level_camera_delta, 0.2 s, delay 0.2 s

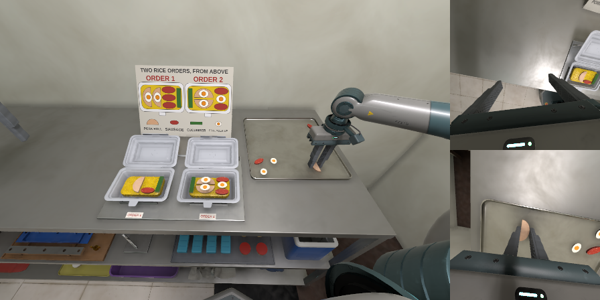R 348 511 455, 0 100 0, -100 0 -4, 24. L -596 294 338, 0 100 0, 95 0 33, 128. Base. Head -19 44. Camera 1347, 0 69 72, 100 0 0

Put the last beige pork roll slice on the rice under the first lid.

R498489499500500500499 L500500500500500500500 B500500500
